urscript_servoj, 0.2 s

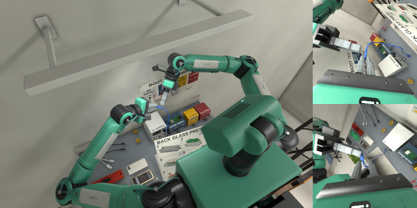R joints 95 27 -76 101 -60 79 29, 488 35 419, -26 50 -83, 67 -52 -53, 22. L joints 58 50 -41 130 -90 60 -81, 489 82 406, 26 -82 -50, -33 41 -85, 6. Torso joints 695. Base. Camera -43 288 1108, 59 -24 -77, -43 -90 -5
servoj([1.6651, 0.4636, -1.3273, 1.7676, -1.0401, 1.3741, 0.4996]) # right
rq_move(203) # right
servoj([1.0195, 0.8772, -0.7243, 2.2658, -1.5680, 1.0516, -1.4100]) # left
rq_move(242) # left
set_torso([0.695])
set_base([0.000, 0.000, 0.0000])

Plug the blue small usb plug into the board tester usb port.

servoj([1.0213, 0.8708, -0.7280, 2.2636, -1.5727, 1.0518, -1.4071]) # left
rq_move(255) # left
set_base([0.000, 0.000, 0.0001])
